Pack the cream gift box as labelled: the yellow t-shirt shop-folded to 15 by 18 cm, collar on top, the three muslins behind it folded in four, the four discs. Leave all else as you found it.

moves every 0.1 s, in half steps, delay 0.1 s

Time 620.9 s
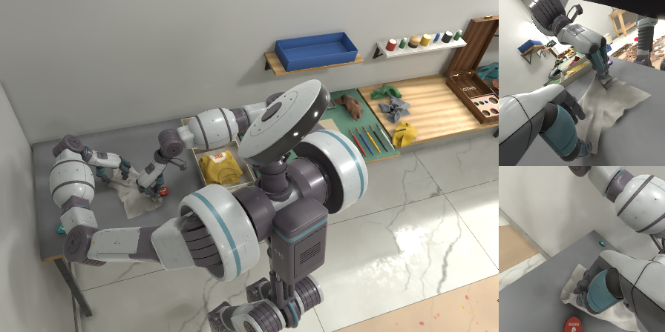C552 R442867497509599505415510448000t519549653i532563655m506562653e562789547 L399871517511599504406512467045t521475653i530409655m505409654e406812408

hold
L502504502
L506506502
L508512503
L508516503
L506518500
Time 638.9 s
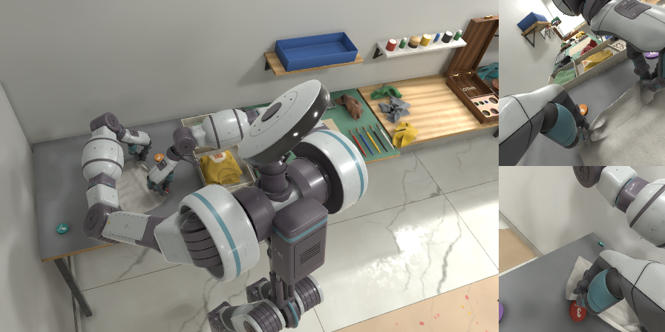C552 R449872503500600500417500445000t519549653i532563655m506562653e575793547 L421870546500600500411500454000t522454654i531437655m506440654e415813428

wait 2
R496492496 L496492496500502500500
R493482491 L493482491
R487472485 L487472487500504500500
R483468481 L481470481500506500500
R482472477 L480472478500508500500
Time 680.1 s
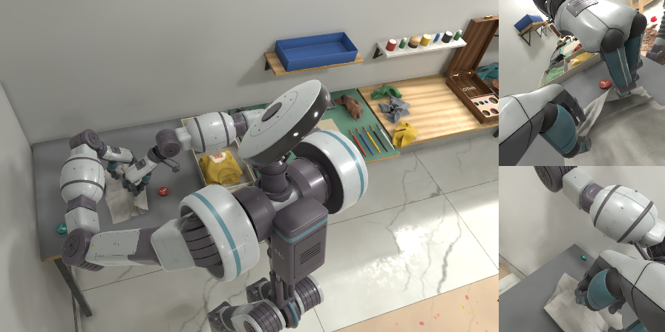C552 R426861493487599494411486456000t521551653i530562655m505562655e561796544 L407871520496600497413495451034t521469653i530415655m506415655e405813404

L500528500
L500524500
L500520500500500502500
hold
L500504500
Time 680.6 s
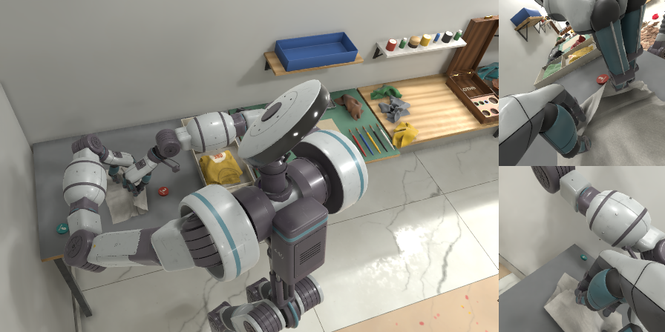C552 R426861493487599494411486456000t521551653i530562655m505562655e561796544 L407876520495600497413494451034t521469653i530415655m506415655e407814404

hold
hold
L500500502502500496500t500496500i500503500m500504500
L504502502505500492500t500494500i500505500m500505500
L506502502i500505500m500505500
L508502503t500495500i500505500m500505500
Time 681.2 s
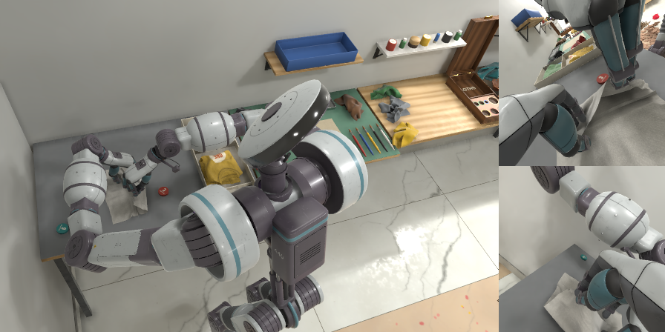C552 R426861493487599494411486456000t521551653i530562655m505562655e561796544 L407876521498600499413498451026t522464653i530419655m506419655e407815404

L506500504t500495500i500505500m500505500
L508502505t500495500i500505500m500505500
L506502504t500495500i500505500m500505500
L508500505t500495500i500505500m500505500
L506500502t500495500i500505500m500506500
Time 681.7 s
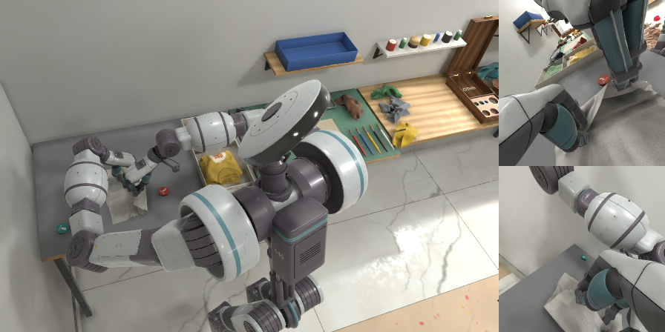C552 R426861493487599494411486456000t521551653i530562655m505562655e561796544 L409877522498600499413498451011t522457654i530426655m506426655e408816405

L508500503t500495500i500505500m500506500
L506500502t500495500i500506500m500506500
L506500504t500495500i500506500m500506500
L506500504t500495500i500506500m500506500
L506502504t500493499i500507499m500505499
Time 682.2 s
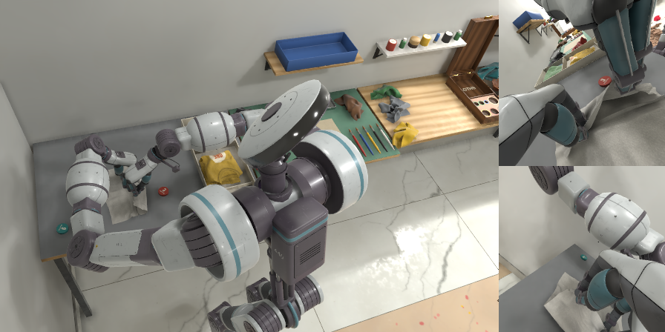C552 R426861493487599494411486456000t521551653i530562655m505562655e561796544 L410877523498600499413498451000t522452654i530434656m506436655e408816405

L506500502t501485495i499510496m500504497
Lt502472489i498519492m500508495
Lt504463483i498524489m501510494
Lm501509496
Lt505463484
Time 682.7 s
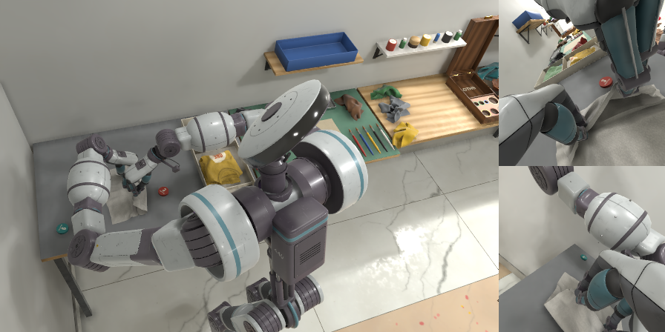C552 R426861493487599494411486456000t521551653i530562655m505562655e561796544 L411876523498600499413498451000t521451654i529435655m506440653e409816405

hold
hold
hold
L500494502
R502498500 L500486504
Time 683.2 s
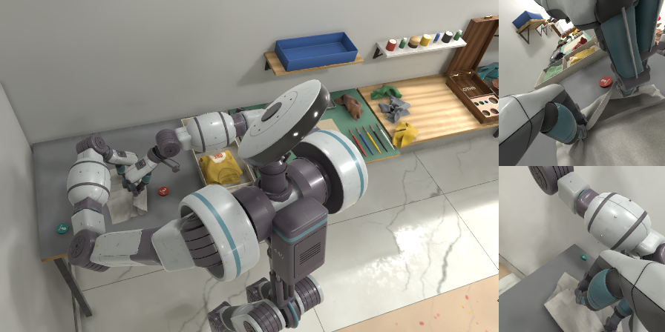C552 R426861493487599494411486456000t521551653i530562655m505562655e561796544 L411876523498600499413498451000t521449654i530435656m506443652e408816406

R502496500 L497476508
R502496500 L497472508
R502496500 L497468508
R502496500500500498500 L497468508
R502494500500500496500 L498466506500502500500
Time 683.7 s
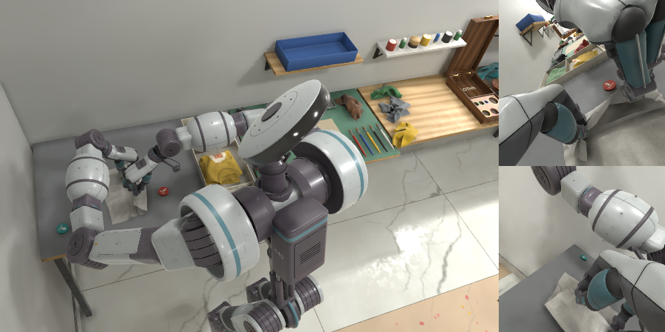C552 R426860493488599494411487456000t521551653i530562655m505562655e562795544 L410868525498600499413498451000t521449654i530435656m506443652e407814407

R502494498502500496500 L500468506500502498500
R502494498502500496500 L502468504500502498500
R500494498502502494500 L502468506500502498500
R500494500502502494500 L504466506
R500494498502502494500 L504466504500502498500
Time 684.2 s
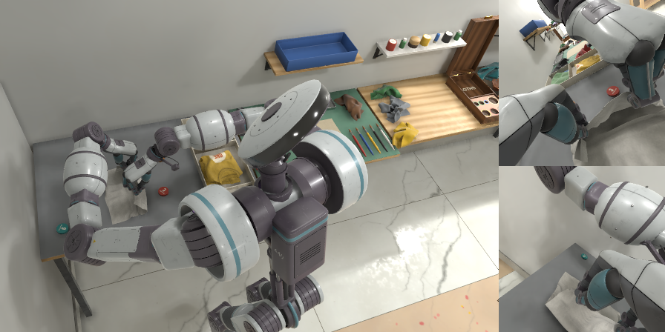C552 R427858493492600495410491457000t521551653i530562655m505562655e560793544 L411861526499600500412499452000t521449654i530435656m506443652e406811409

R500496498502500496500 L504474502500504498500
R500494500 L504480502
L502490502
hold
hold
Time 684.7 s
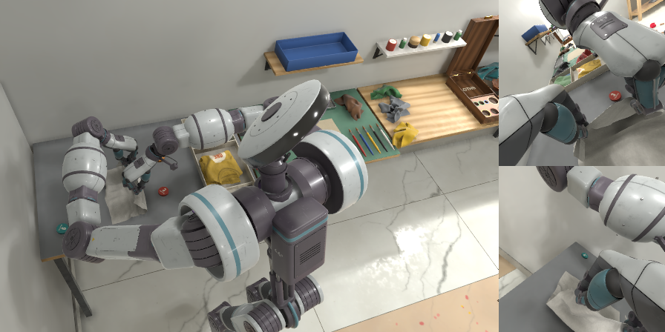C552 R427858493494600496410493457000t521551653i530562655m505562655e559792545 L412857527500600500411500454000t521449654i530435656m506443652e405810410

hold
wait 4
R492500495 L494500498
R484502493500500502500 L488502495500500502500
R477504490498502504500 L479504490
R473508490498502506500 L475506490500502502500
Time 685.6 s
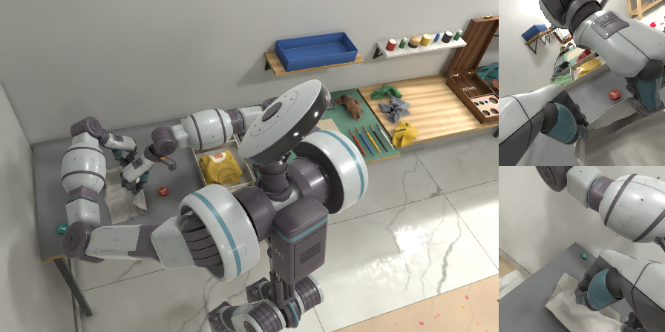C552 R424858492492600496410491457000t521551653i530562655m505562655e557793544 L409857525499600500411499454000t521449654i530435656m506443652e405810409

R469508488497502508500 L471508488
R469510486497502508500 L473510490498502502500
R471512486496502506500 L473512488
R473514488498500506500 L475512490498500504500
R473512490497500508500 L475512490
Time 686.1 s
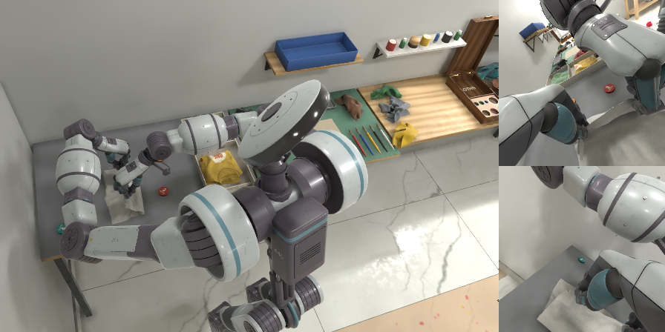C552 R417861489487599493410486459000t521551653i530562655m505562655e553798540 L403860523498600499411497455000t521449654i530435656m506443652e403809408

R475514490497502508500 L475514490500502504500
R475516490497502508500 L477516490
R477518488497502508500e489514487 L478518492498502504500e494492500
R477522490497502508500 L478522492
R479524490495502508500 L478522492498502504500
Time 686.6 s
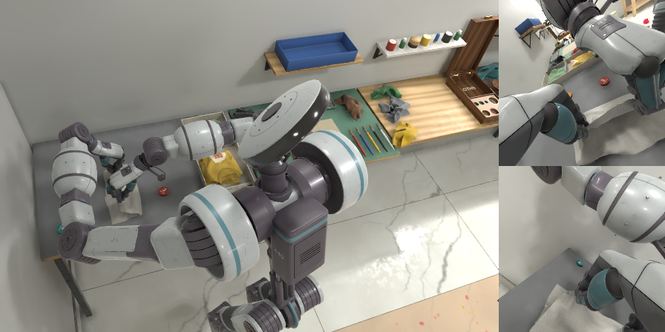C552 R409865486480598491411478460000t521551653i530562655m505562655e549802537 L396864521495600497410494456000t521448654i530435656m506443652e402807408

R479528490495500508500 L481528491498502504500
R481526491497500508500 L482526493
R482522493500502506500 L484522495500500504500
R488518495500502506500 L490518497
R494510498 L494510498
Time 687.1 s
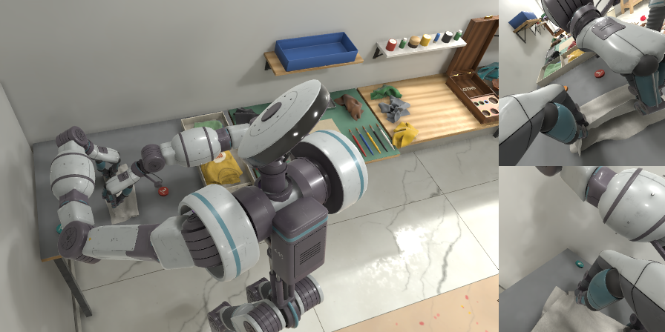C552 R405871484476596489412473461000t521551653i530562655m505561655e548807533 L392870519492600496410491457000t521448654i530435656m506443652e403808408

hold
hold
hold
hold
R498504500498500500500 L496504500
R494508500498500502500 L494508498498500502500
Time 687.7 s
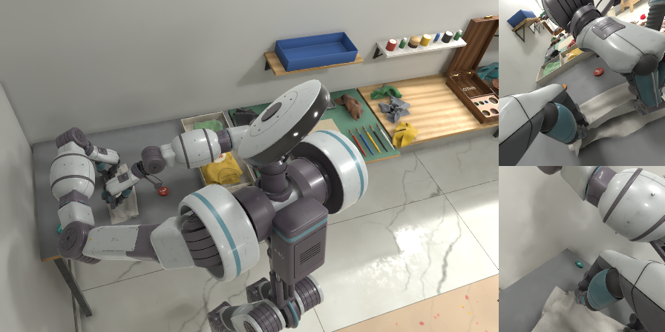C552 R405871484475596489412472462000t521551653i530562655m505561655e548807532 L392870519492600497410491457000t521448654i530435656m506443652e403808408

R492514497498500504500 L494512498
R492516495 L494514498
R496516498 L496516500500500502500
R500514500 L500516500
R506514502 L508512503
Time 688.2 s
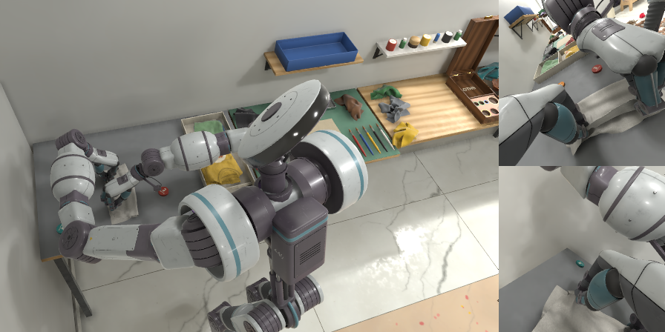C552 R404875483473596488412470462000t521551653i530562655m505561655e547809531 L391874519490599496410489457000t521448654i530435656m506444652e404809409

R512514503502500498500 L512510503
R514510505502500496500 L512508505
R512506503 L510506505
R506504502
hold
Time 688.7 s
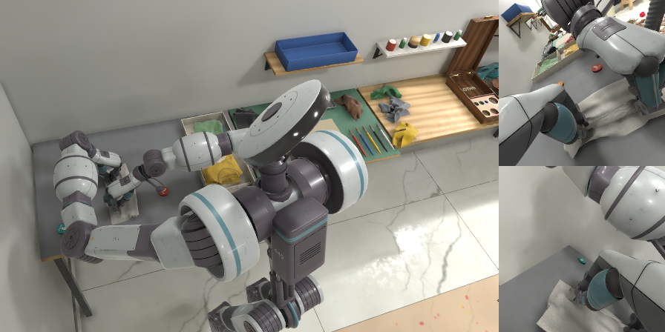C552 R406877484475596489412472462000t521551653i530562655m505561655e549809531 L393876520490599496410489457000t521448654i530435656m506444652e404810409

R500500502 L500500500
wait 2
R500500500t504528487i499482492m501491494 Lt503470487i498521490m500502498
R498500500t502511494i499497498m501502497 L498500500t502488494i499504497m500492500
R496498498t501492499i501510500m501513500 L496498498t500508499i498492499m500482502
R496498498t501486500i502510499m501517501 L496498498t500517500i498485500m500486501
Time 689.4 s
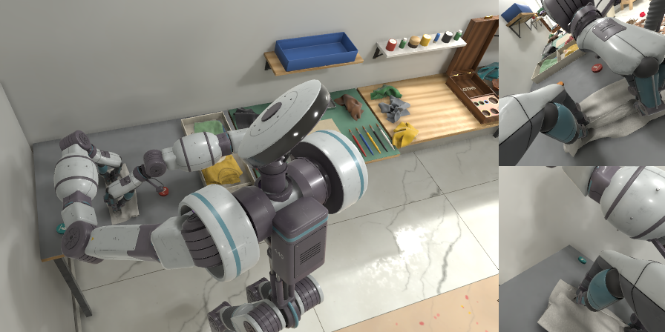C552 R406877484475596489412472462000t520551652i527564655m505564653e548809531 L393876519490599496410489457000t521446652i532433655m506439651e404810409

R496498498t501484501i501514500m500516501 L496498498t501519501i498487499m500490501
R496500500t500491501i501509500m500507500 Lt500511501i499493500m500491502
R496500498 L496498500t500503501i500499500m500493502
R496498498m500499500 L496498500
R496498498 L496498498t500499500
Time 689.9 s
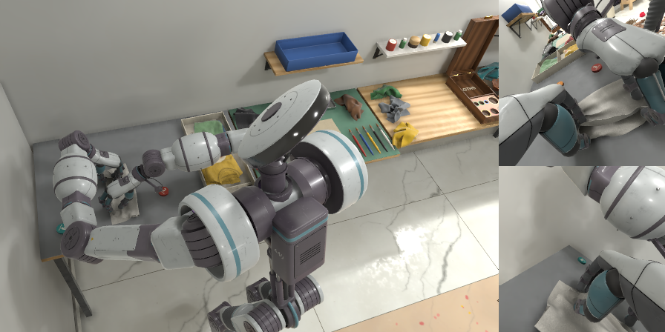C552 R405877484475596489412472462022t521536653i529579654m506580654e547809531 L392875519490599496410489457023t521464653i530420655m506421654e404809409

L496500498
hold
hold
hold
R500490500 L500490500
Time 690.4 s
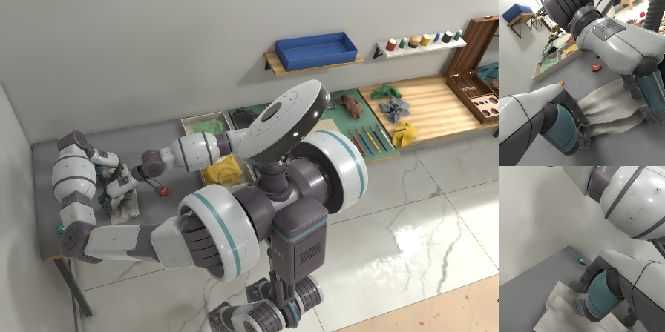C552 R405877483475596489412472462022t521536653i530579654m506579654e547809530 L391875519490599496410489457022t521463653i530421655m506421654e404809409

R500478500 L500480500
R498466500 L498466500
R500460500 L498460498
R500458498500506496500 L496458498500494498500
R502460498500512494500e500492506 L492460497500488498500
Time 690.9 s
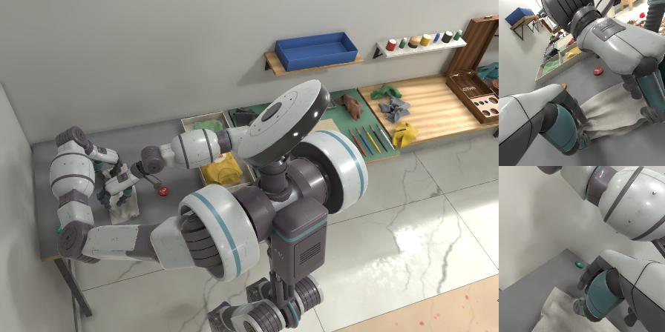C552 R405868483476596490411474464022t521536653i530579654m506579654e548807532 L391866519491599496411490455022t521463653i530421655m506421654e402807407

R504466496503520490500 L486464497502482496500
R508466497503524488500 L478464496502478496500
R512468495503528486500 L470466494502474496500
R516470495503526488500 L466468494502474496500
R516478495503522490500 L468474494502478496500
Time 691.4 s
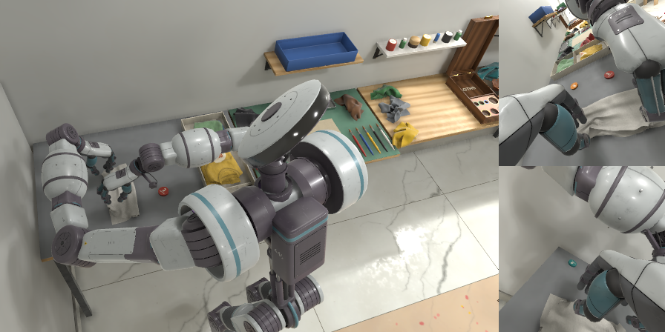C552 R407860483483598495403483481022t521536653i530579654m506579654e548810531 L385858518494600496421493440022t521463653i530421655m506421654e400805402

R512484497503516492500 L474482494502484498500
R506494498502510494500 L486490497
R502498498502504498500
hold
hold
